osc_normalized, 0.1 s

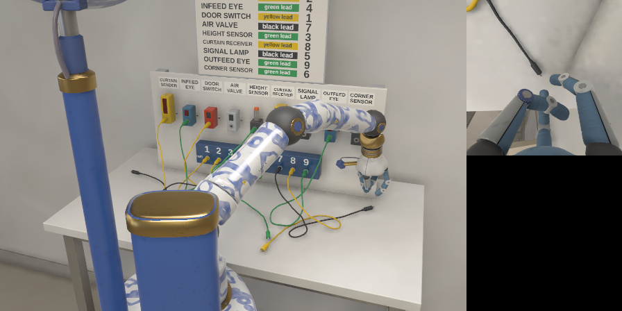R 503 -506 62, 19 -12 -97, 79 -57 22, 28, tips 0 28 103, 17 9 147, -17 9 147. Base. Camera -794 -107 781, 91 2 -41, 1 -100 -2

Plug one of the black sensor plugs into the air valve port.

[0.001, -0.005, -0.012, 0.000, 0.000, 0.000, 0.60, 0.000, 0.000, 0.000, 0.000, 0.000, 0.000, 0.000, 0.000, 0.000, 0.000, 0.000, 0.000]
